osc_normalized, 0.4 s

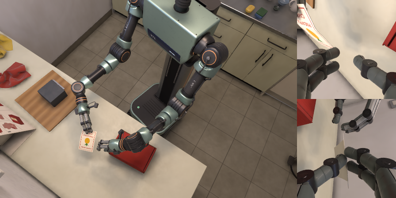R 655 20 175, 41 89 -18, 23 9 97, 0, tips 0 -8 145, 12 5 146, -12 6 146. L 659 139 156, 48 -50 -72, -36 63 -68, 20, tips 0 19 146, 12 -18 147, -12 -18 147. Base. Camera 713 409 1244, -35 -26 -90, -72 69 8

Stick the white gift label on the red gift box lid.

[0.007, -0.011, -0.002, 0.000, 0.000, 0.000, 1.00, 0.000, 0.000, 0.000, 0.000, 0.000, 0.000, 0.000, 0.000, 0.000, 0.000, 0.000, 0.000, 0.000, 0.000, 0.000, 0.69, 0.000, 0.000, 0.000, 0.000, 0.000, 0.000, 0.000, 0.000, 0.000, 0.000, 0.000, 0.000]
